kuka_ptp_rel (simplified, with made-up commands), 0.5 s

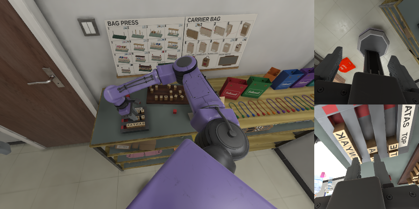R joints 96 43 67 98 -51 -111 43, 466 -246 96, -22 -27 -94, 73 -68 3, 29. L joints 153 41 54 105 99 110 -166, 427 176 406, 0 0 -100, 0 -100 0, 94. Torso joints 774. Head -46 51. Camera 103 -55 685, 44 -45 -78, -72 -69 0

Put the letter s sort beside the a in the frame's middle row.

R: PTP_REL {A1 -1.63, A2 21.65, A3 2.14, A4 4.02, A5 -10.25, A6 7.22, A7 -11.01}
L: PTP_REL {A1 -0.24, A2 0.19, A3 0.12, A4 0.25, A5 -0.17, A6 -0.18, A7 0.26}
SET_torso({t1 1.8})
